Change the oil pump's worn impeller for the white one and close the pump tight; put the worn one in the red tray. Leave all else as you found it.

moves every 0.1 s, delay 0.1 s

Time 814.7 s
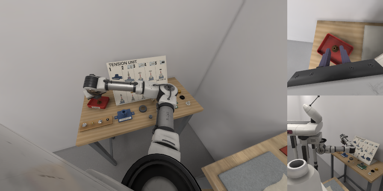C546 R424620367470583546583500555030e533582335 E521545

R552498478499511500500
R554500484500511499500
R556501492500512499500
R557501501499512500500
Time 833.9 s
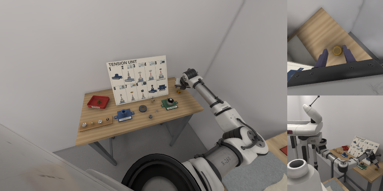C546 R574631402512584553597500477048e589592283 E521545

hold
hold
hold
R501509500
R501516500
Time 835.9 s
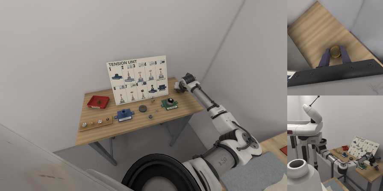C546 R575639402513583554597500477032e588597283 E521545

R500483500
R496472494500499500500e504483498
R487464484499496500500
R479466473500492500500
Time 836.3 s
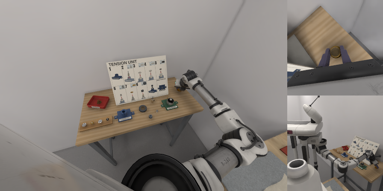C546 R573630400512584554598500479032e589593283 E521545

R471480464500489500500
R466492458499487500500
R464496456499486500500e508503469
R464497455499486500500e507502469
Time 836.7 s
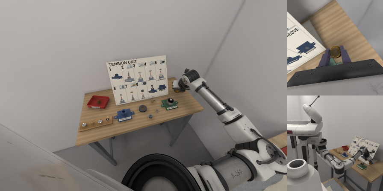C546 R561622384503584555600499495032e593591272 E521545

R464497455499487501500e506502470
R472502465500490501500
R486510483
R496512496
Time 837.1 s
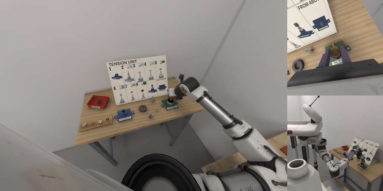C546 R548621368494583555599499511032e595592260 E521545

R500506500499499500500
hold
R500500500500500500500
hold
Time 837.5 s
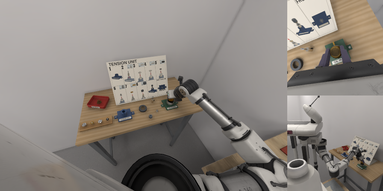C546 R548623368494584554599500512032e595593259 E521545

hold
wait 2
R501502501
R501504501
R500504500
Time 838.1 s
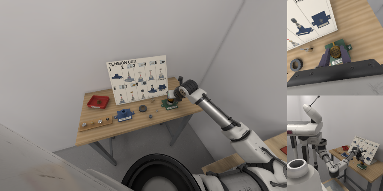C546 R548625368494584554599500512032e595594259 E521545

R500504500
R500504500
R500505500
R500504500
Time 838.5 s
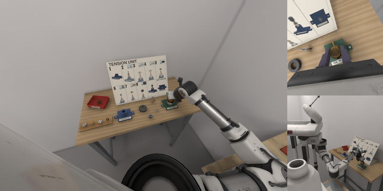C546 R548626368494584554599500512032e595595259 E521545

R500504500
R500504500
R500503500
R500500500
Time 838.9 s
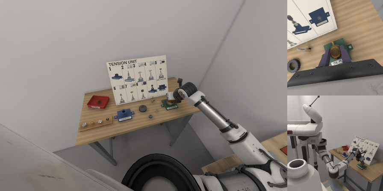C546 R548627368493583555599500512032e595596259 E521545

hold
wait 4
R500500500500500500540
hold
hold
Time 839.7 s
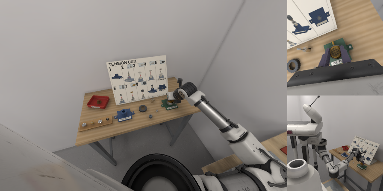C546 R548627368494584554599500512034e595596259 E521545

hold
hold
hold
R500494500
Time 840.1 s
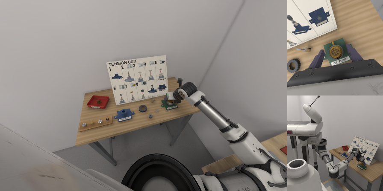C546 R548627368494584554599500512072e595596259 E521545

R500483500
R492478498497500500500
R476483493492500499500
R461491490487500498500
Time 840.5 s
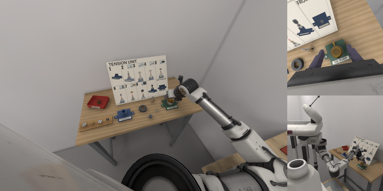C546 R545621367494585552599500512072e595589264 E521545

R453498488484500498500
R450500486483500498500e487475549
R449500485482500498500
R450501485482500498500
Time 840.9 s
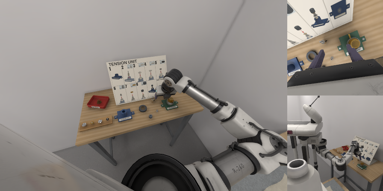C546 R528619362496594533599499512072e592581279 E521545

R451504486482500499500e473485549
R457510488484500499500
R467518491489500499500
R477526493493500499500
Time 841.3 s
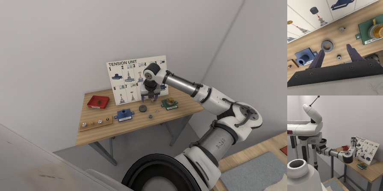C546 R507621356499600508599500512072e581575300 E521545

R484529495495500500500
R489525497496500500500
R495513499
hold
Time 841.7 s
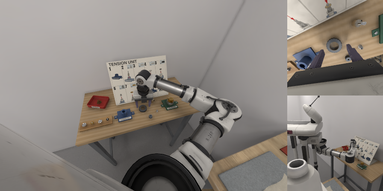C546 R499633354500600499599500512072e575580306 E521545

R500499500
hold
hold
R500508501e501500501
R500515501
